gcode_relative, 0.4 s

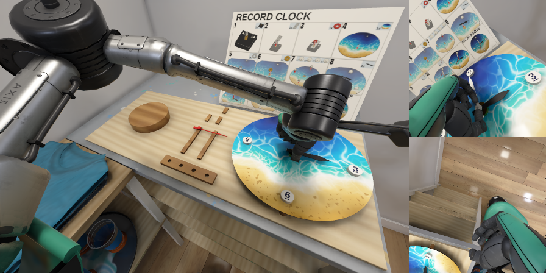R 337 -346 117, 40 82 -40, -16 -37 -92, 14, tips 15 32 125, 21 62 126, 4 62 126, -12 61 122, -28 64 109. L 494 -43 45, 1 -1 -100, -100 7 -1, 5, tips 17 -32 106, 18 -62 107, 6 -43 74, -10 -40 66, -22 -39 59. Base. Head 23 32. Camera 189 35 370, 63 33 -71, 38 -92 -10

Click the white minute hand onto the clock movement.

T2 G91 G1 X0.0 Y-0.2 Z-6.7 A0.0 B0.0 C0.0 S2.7
T2 M100 (thumb) 0.2 -2.9 -1.2
T2 M100 (index) -0.1 1.4 -1.1
T2 M100 (middle) 0.0 0.0 -1.1
T2 M100 (ring) 0.1 0.2 -1.4
